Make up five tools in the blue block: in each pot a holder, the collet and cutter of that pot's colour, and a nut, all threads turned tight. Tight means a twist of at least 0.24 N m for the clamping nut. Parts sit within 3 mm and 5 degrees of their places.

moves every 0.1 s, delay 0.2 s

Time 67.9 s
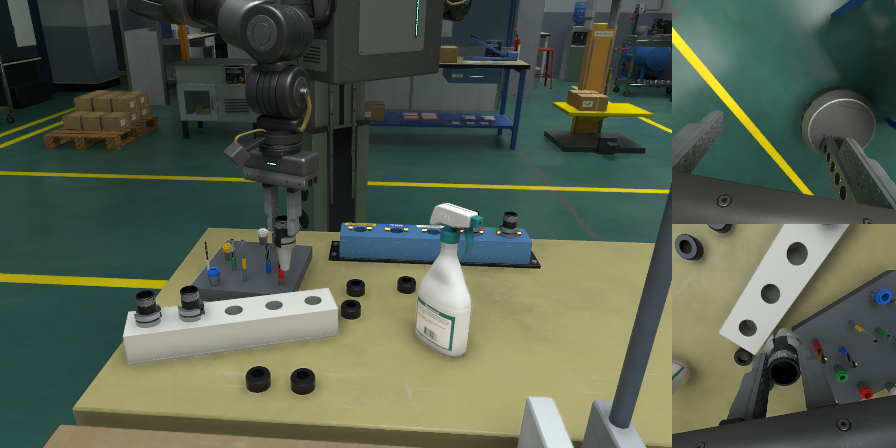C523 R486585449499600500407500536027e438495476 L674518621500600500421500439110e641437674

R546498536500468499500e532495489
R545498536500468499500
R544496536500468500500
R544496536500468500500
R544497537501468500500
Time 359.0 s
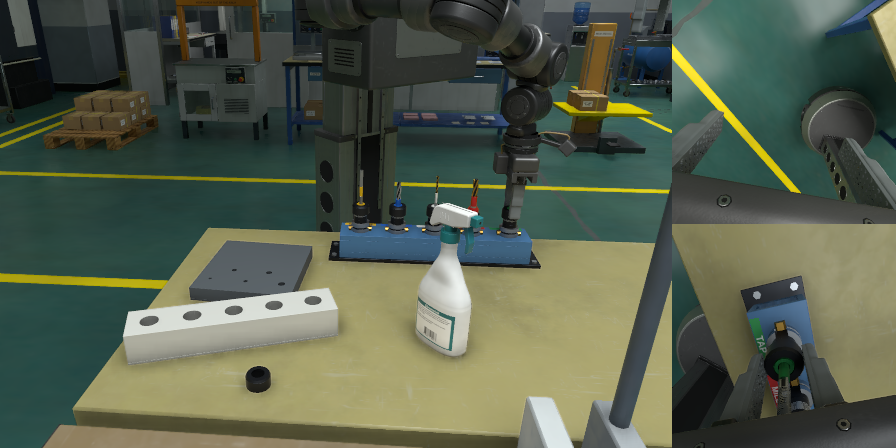C523 R591600500501600500474500404034e551503464 L693519598500600500421500438110e660437651

R498501501500557500500
R498501501500556500500e500500500
R498501501500557501500
R499501501500557501500e501502501
R499501501500558501500e503498502
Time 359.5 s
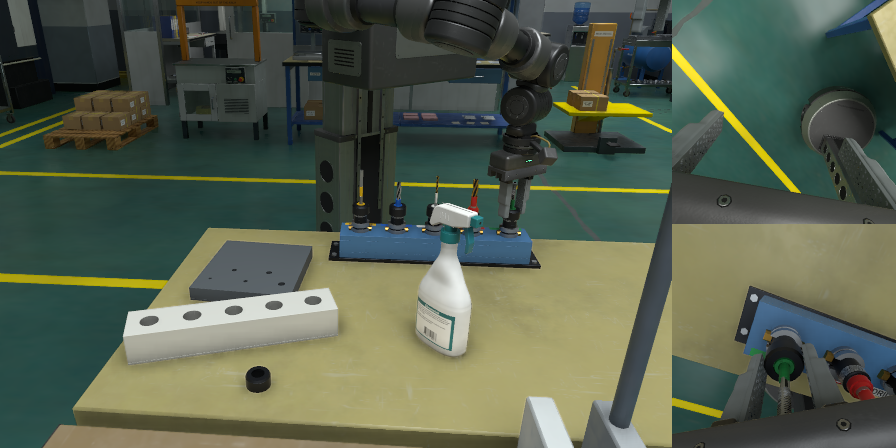C523 R591600500501600500405501469034e551505463 L693518598500600500421500438110e660437651

R499501501500557500500e503496502
R499501501500558500500
R499500500500559500500e500500500
R499500500500560500500e500499500
R499500501500558500500
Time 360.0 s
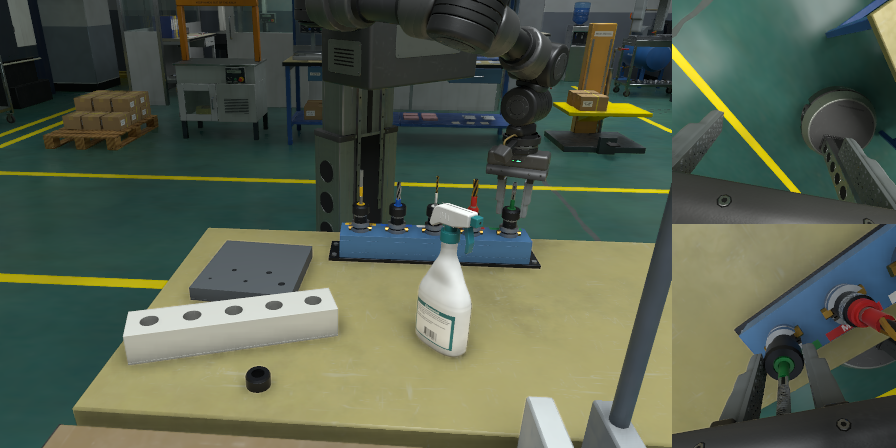C523 R591600500500600500421500562035e551506463 L693518598500600500421500438110e660437651

R500500501500554500500e500503500
R500500501500547500500e502496501
R499500500500540500500
R500500500500533499500
R500500500500526499500e498504499
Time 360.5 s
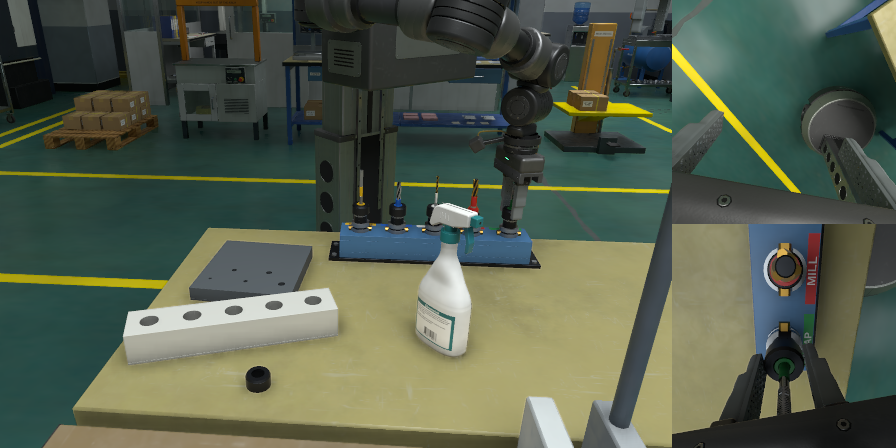C523 R591601500499600500498500600035e551505464 L693519598500600500421500438110e660437651

R500500500500518500500
R500500500500510500500
hold
R500500500500502500500
hold
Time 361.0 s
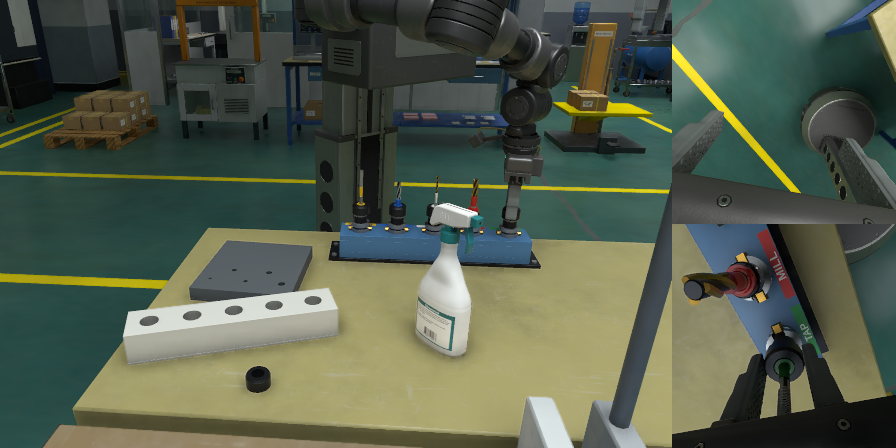C523 R591600500500600500528500596034e551506463 L693518598500600500421500438110e660437651

hold
R500500500500501500514
hold
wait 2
R500496500500498500500
R500488500500493500500
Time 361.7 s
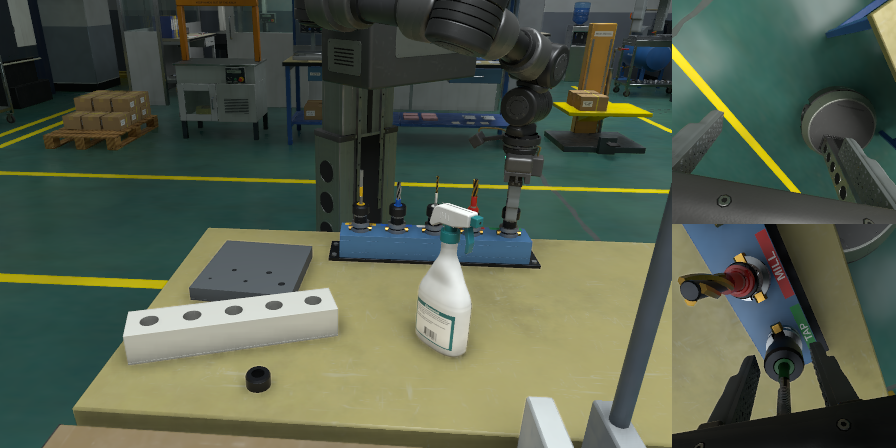C523 R591601500500600500529500596048e551506463 L693518598500600500421500438110e660437651

R500477500500486500500
R499468500500480500500e499469499
R500463500500477500500e501455503
R500462500500477500500e499454503
R494462496500477500500e491461499
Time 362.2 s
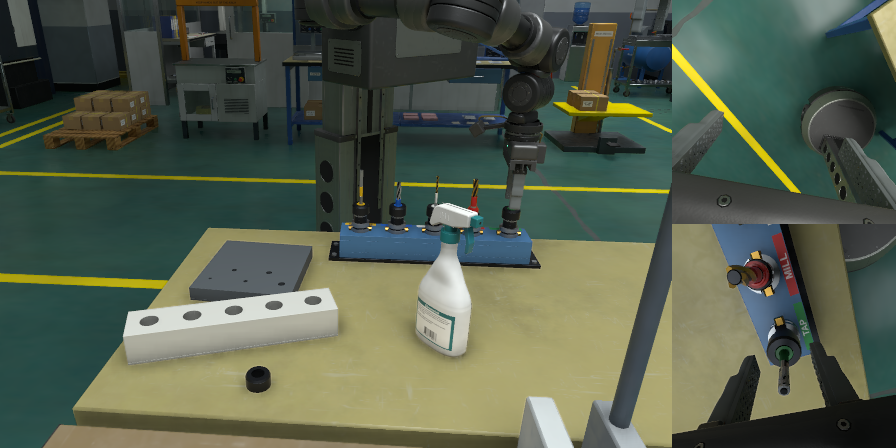C523 R591591500500600500508500600048e551494463 L693519598500600500421500438110e660437651

R484462487500476500500e477464491
R472468476500476500500
R462476467501476501500
R456483462501476501500
R454486460500476500500
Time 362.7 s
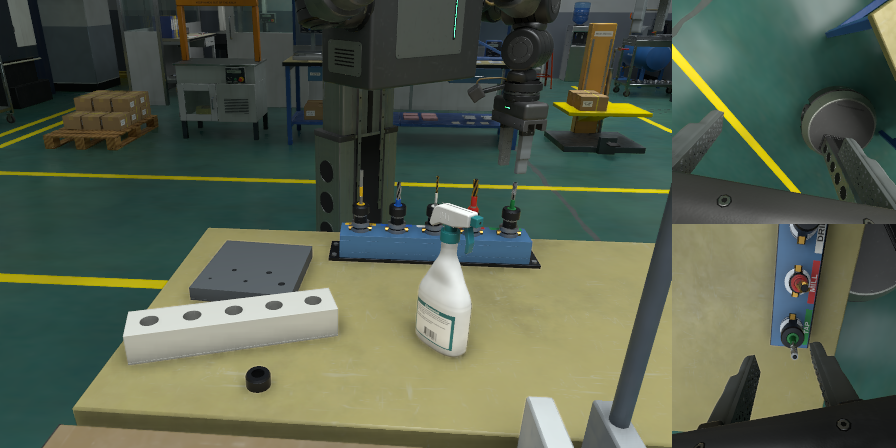C523 R584573494501600499467501595048e537477458 L693519598500600500421500438110e660437651

R454487461500476500500e440487483
R454487462500476500500
R454487462500476501500
R455487462499476501500
R455488461499476501500
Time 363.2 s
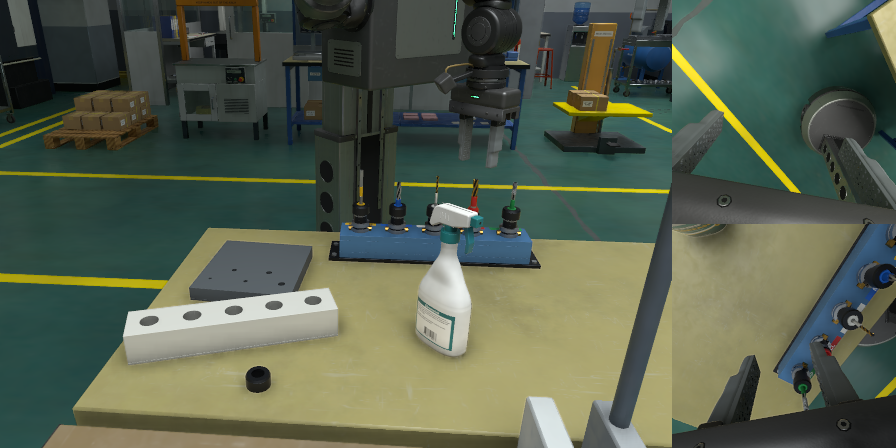C523 R561566475501600500432500573048e506472449 L693518598500600500421500438110e660437651

R455489461500476500500e442498502
R454492460500476500500e442501504
R454495461500476500500e448504506
R454499461499476501500e453507507
R454502460499476501500e457509508
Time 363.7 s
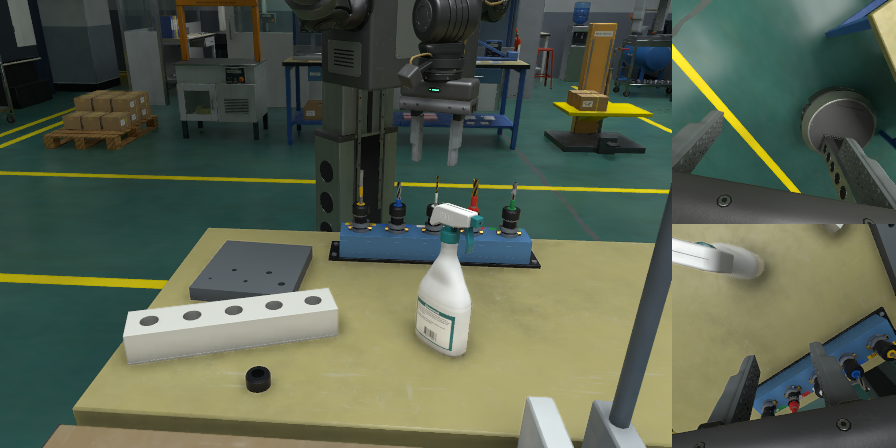C523 R540561457500600500410500543048e482472450 L693519598500600500421500438110e660437651

R455508461499475500500e462513508
R457517463500475500500
R459528465500475500500
R463535468499476501500
R466540469499476501500
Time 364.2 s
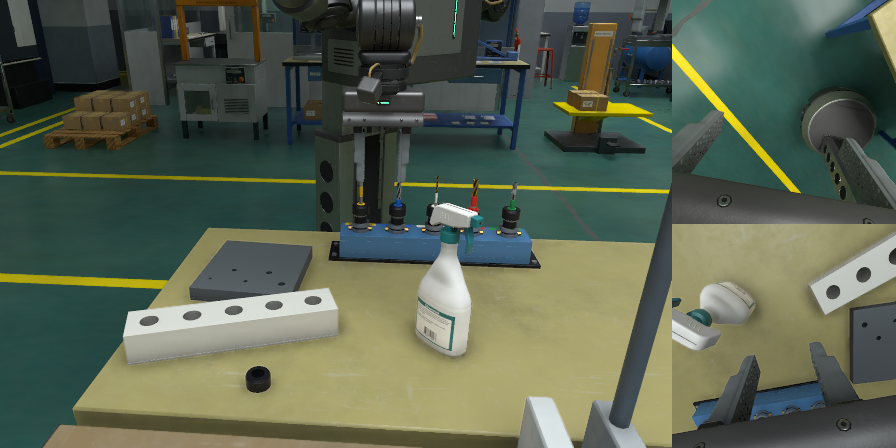C523 R515565436500600501400500498048e459480454 L693518598500600500421500438110e660437651

R467541471499476500500
R467542471499476500500e490524501
R467541471499476500500e493528500
R467542470499475500500e496532499
R467542470499475500500
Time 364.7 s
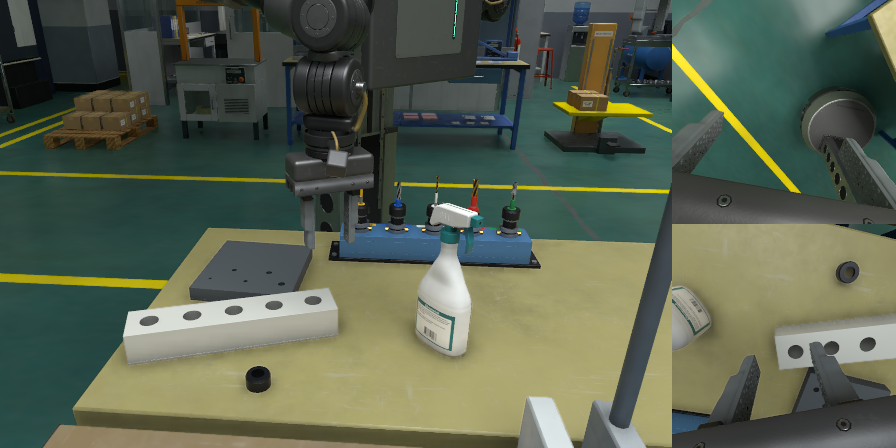C523 R497585420500600500409500458048e454492454 L693519598500600500421500438110e660437651

R468542471499476500500
R470539473499476500500e511522495
R475536476499476500500e513524495
R481533481499475500500e514524495
R489527487499479500500e513520495
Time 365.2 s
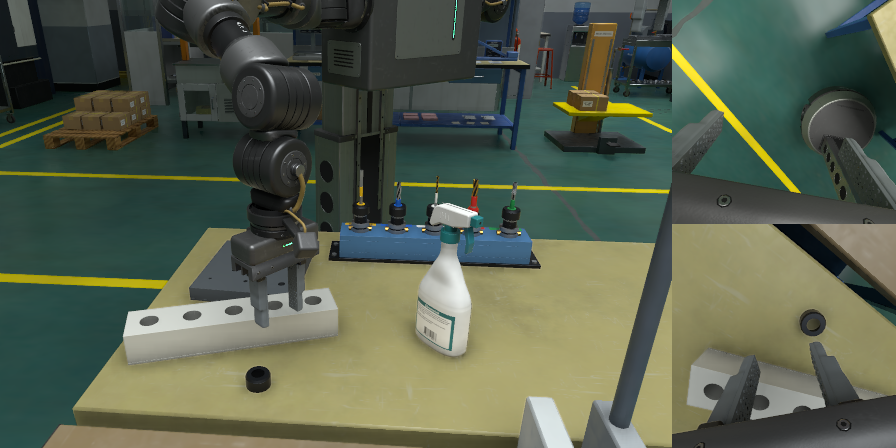C523 R481605406500600500435500424048e457504452 L693518598500600500421500438110e660436651

R495518493500485500500
R498510498500492500500
R500504500
hold
hold
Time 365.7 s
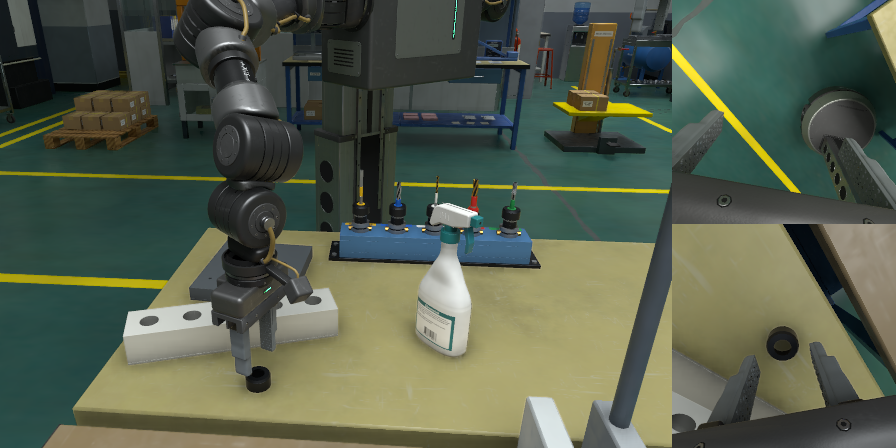C523 R476615402500600500457500410048e461510451 L693518598500600500421500438110e660437651

hold
hold
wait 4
R501505501
R501510502500500499500
R500517502
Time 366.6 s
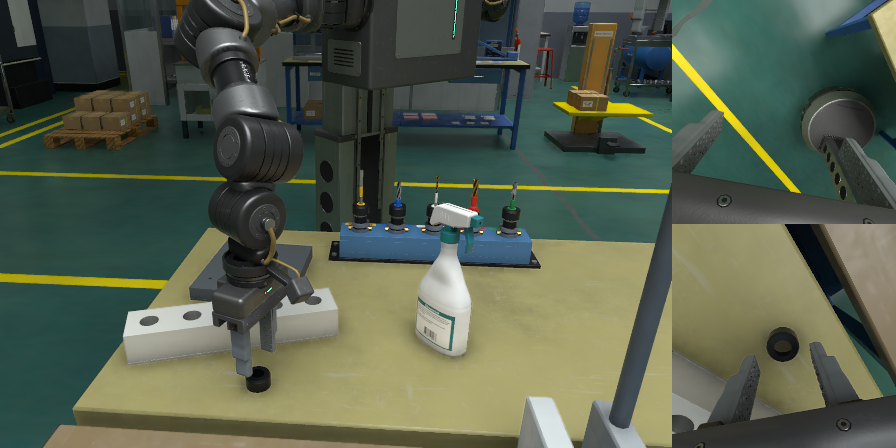C523 R476615402500600500457500410048e462510451 L693518598500600500421500438110e660437651

R500520501
R500518500
R500512499
R500506500
hold
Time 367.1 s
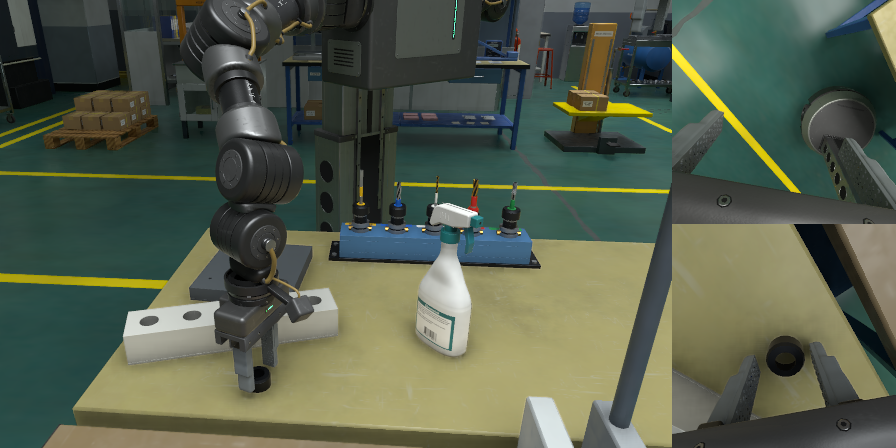C523 R476623402500600500457500410048e464516451 L693518598500600500421500438110e660437651

hold
R500499500499500500476
hold
hold
R499500500
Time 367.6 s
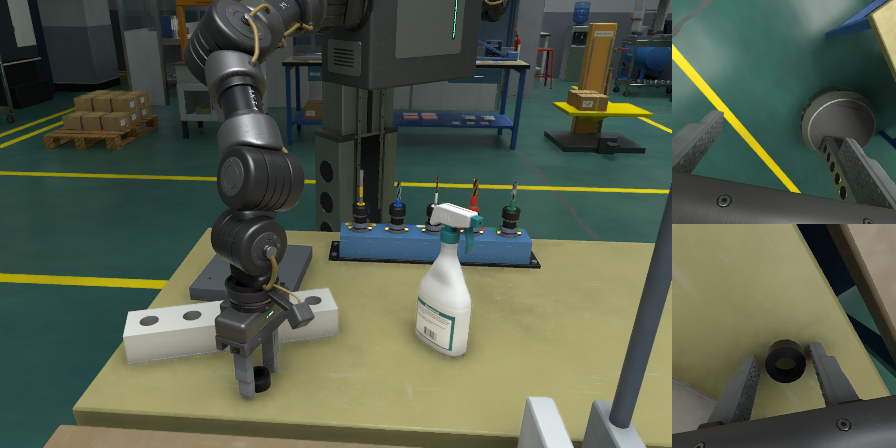C523 R476624402500600499457500410043e464516451 L693518598500600500421500438110e660437651

hold
hold
hold
R500489500
R500477501500499500500
R505466505500494500500
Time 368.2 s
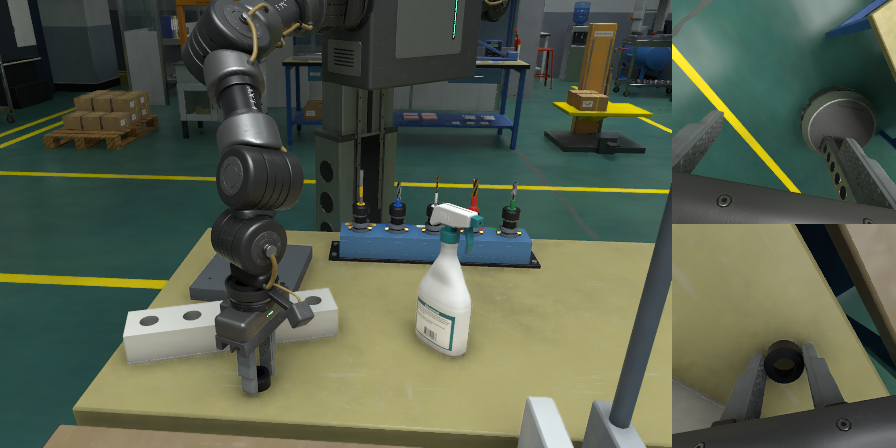C523 R476623402500600499457500410034e463515451 L693518598500600500421500438110e660437651

R511462512501487500500
R521461521501480500500
R527463529500475500500
R532466533500472500500
R533467535501471500500
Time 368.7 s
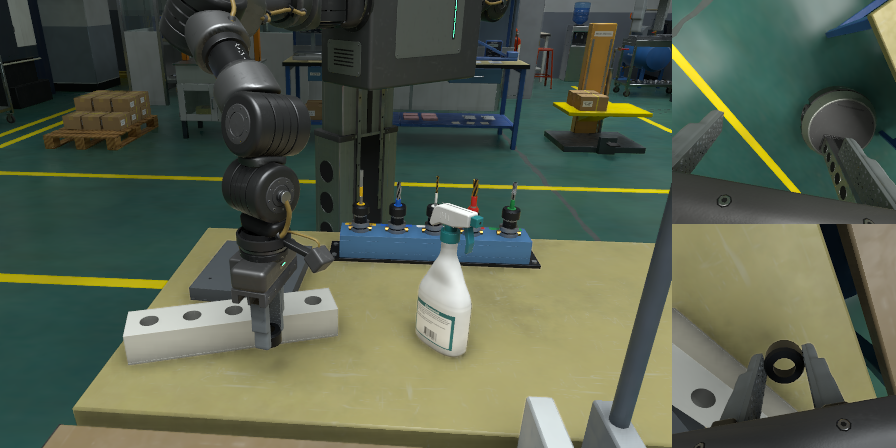C523 R483605410500600499481499402034e454503453 L693518598500600500421500438110e660437651

R534468535501472500500
R534469535501472500500e502482500
R534472535500472500500e507485498
R536475537501472500500e510486496
R538478539501471500500
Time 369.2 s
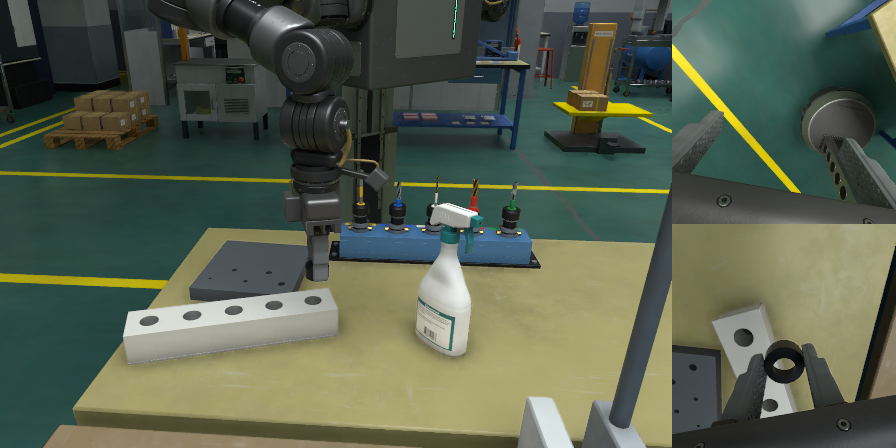C523 R500590427500600499530499405034e452494455 L693518598500600500421500438110e660437651

R538481539501472501500
R539486540500472500500
R540489541500472500500
R540492541501472500500e538489488
R540494541501472500500e546488489
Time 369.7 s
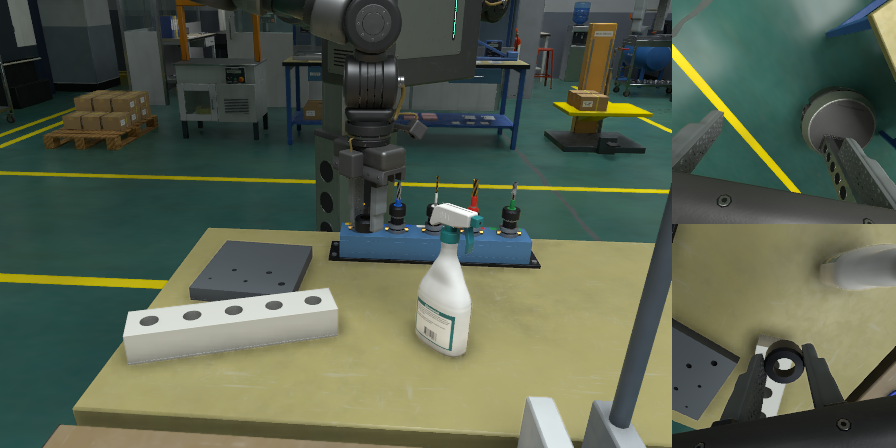C523 R519581447500600499572499430034e463489451 L693518598500600500421500438110e660437651

R541495542501471500500
R540495542500471500500
R540493541501472500500
R539494541501472500500
R539494542501472500500e562491503
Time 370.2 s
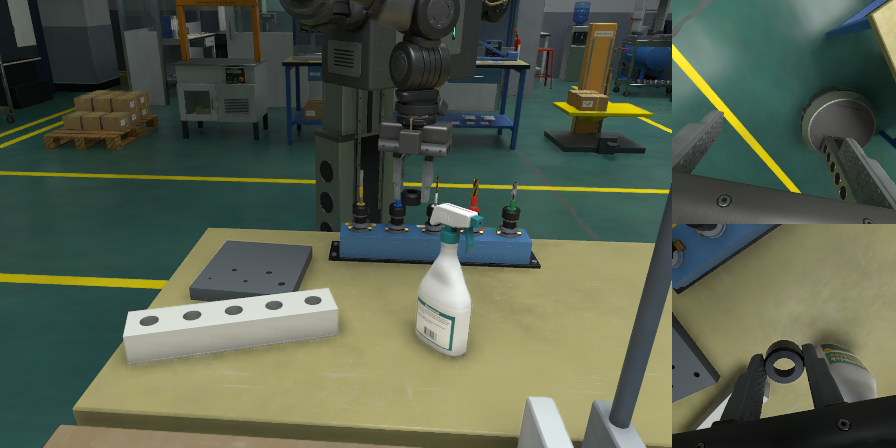C523 R539578467500600499596500473034e488484446 L693518598500600500421500438110e660437651

R539494541500472500500e563490507
R540494541500472500500e563491511
R539494541500472500500e560493514
R537495539500472500500e557493518
R534496535500472500500
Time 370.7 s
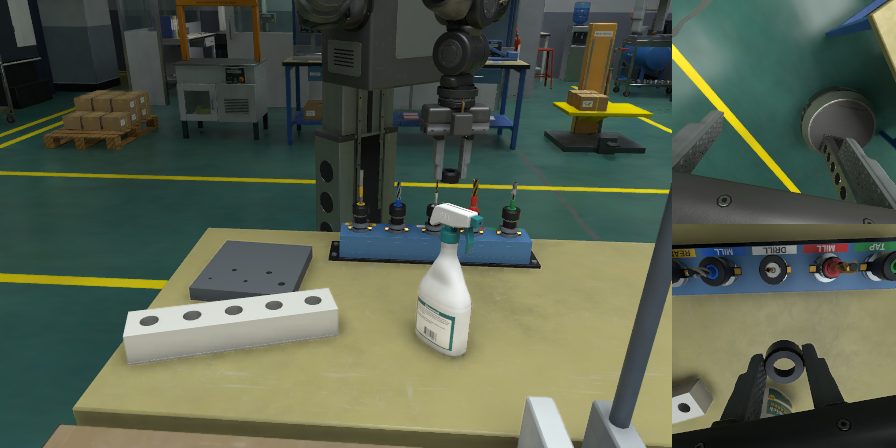C523 R559575488500600499597500522034e520480450 L693518598500600500421500438110e660437651

R528501529501472500500
R522505523501473499500
R512508513500480499500
R505508505500488500500
R501505501500494500500
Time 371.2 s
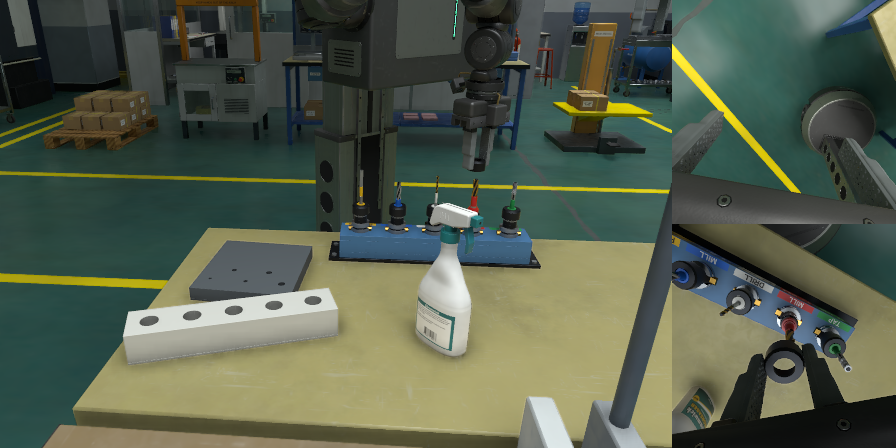C523 R572576502500600500578500563034e539481458 L693519598500600500421500438110e660437651

R500502500
hold
hold
R500504500
R499510499
R499521499
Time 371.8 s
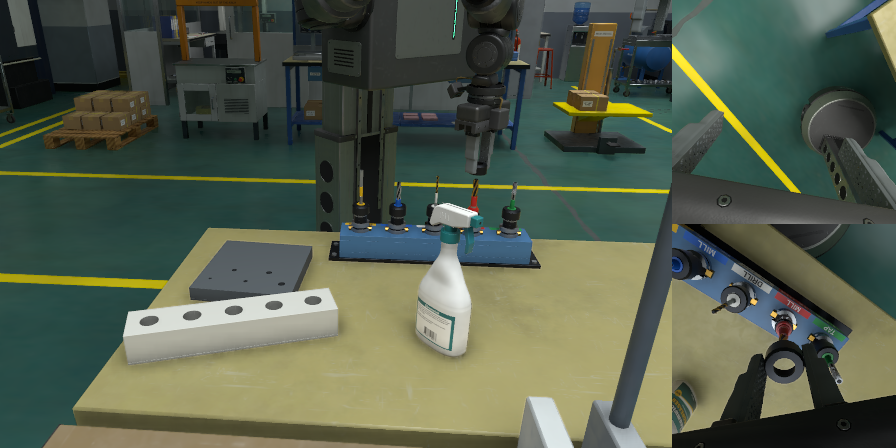C523 R572578502500600500574500567034e540483458 L693518598500600500421500438110e660437651

R500529500500499500500
R500534501
R500534500500499500500
R500529500500499500500
R500523500e503518501
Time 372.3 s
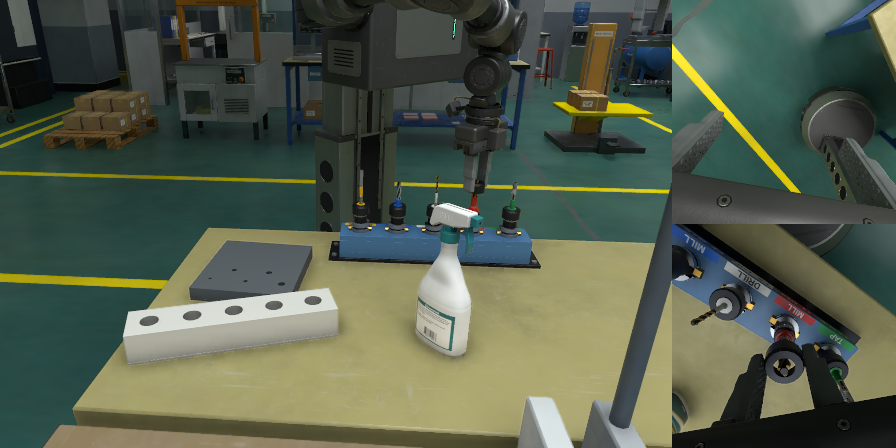C523 R572591502500600500574500568034e542495457 L693518598500600500421500438110e660437651

R500515500500499499500e502509500
R499510500e500505500
Re499504500
hold
hold
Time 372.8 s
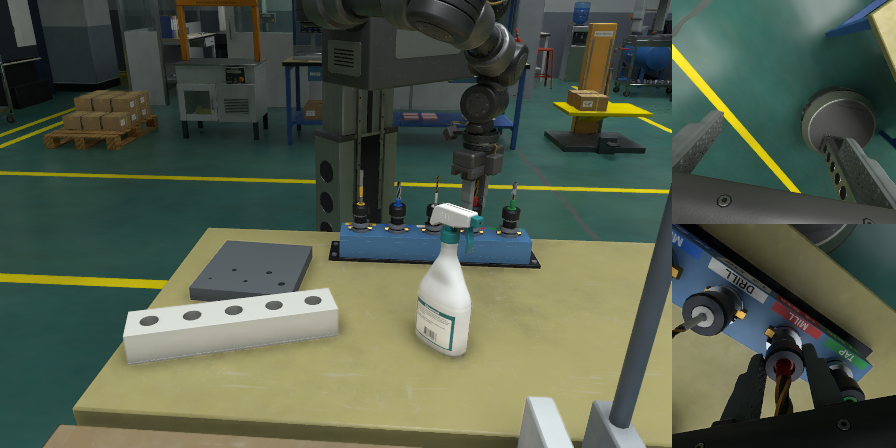C523 R572600502501600500573499569034e542501458 L693518598500600500421500438110e660436651

hold
hold
R500502500500523500500
R500502500500545500500
R500502500500558500500
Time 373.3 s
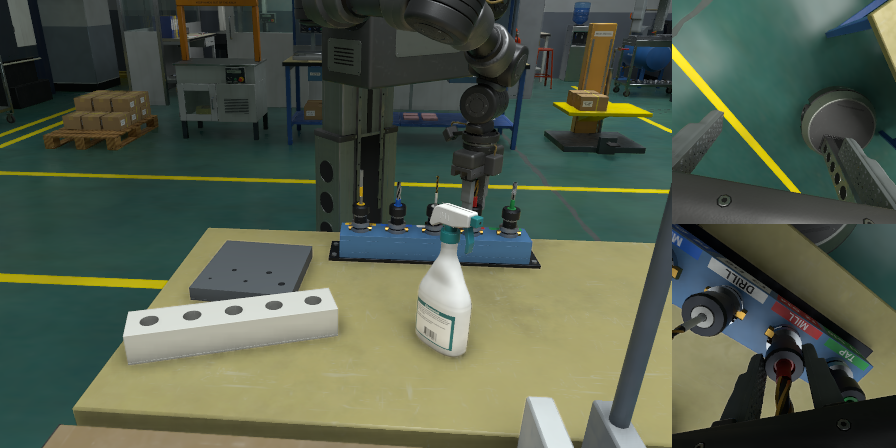C523 R572600502500600500579500562034e542501457 L693519598500600500421500438110e660436651

R500502500500559500500
R500502500500559500500e500505500
R500502500500559500500
R499502500500559500500
R499502500500560500500
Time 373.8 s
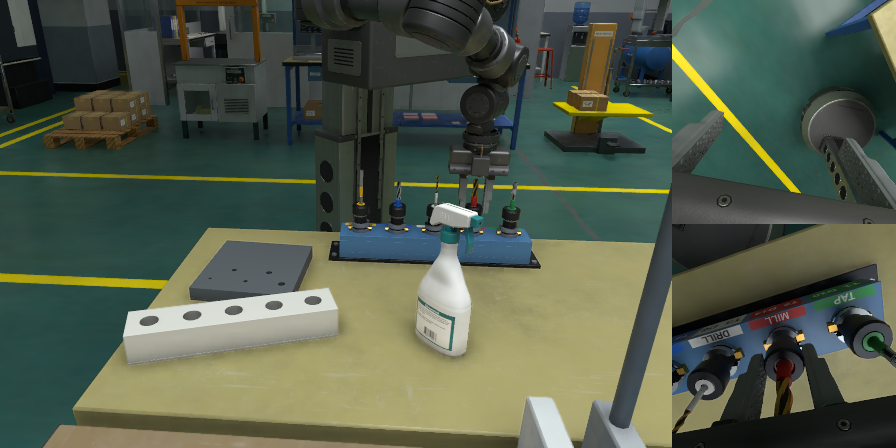C523 R572600502500600500594499467034e542504457 L693519598500600500421500438110e660437651

R499502500500560500500e499503499
R499502500501560500500e503493502
R499502500501560500500
R499502500500560500500
R499502500500559500500
